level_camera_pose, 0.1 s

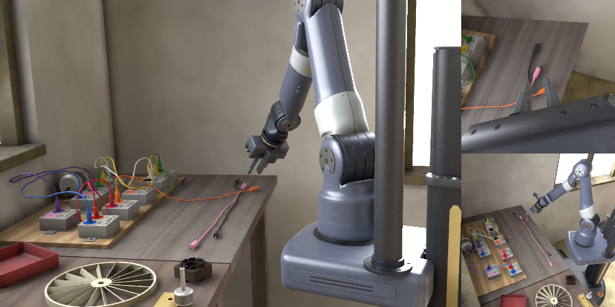R 54 390 1656, -37 76 53, 90 14 42, 24. Base. Camera 458, -1 20 98, 100 4 0
R514597664463576553590514542024 B500500500

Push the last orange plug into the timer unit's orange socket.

R513597663474578557596513527024
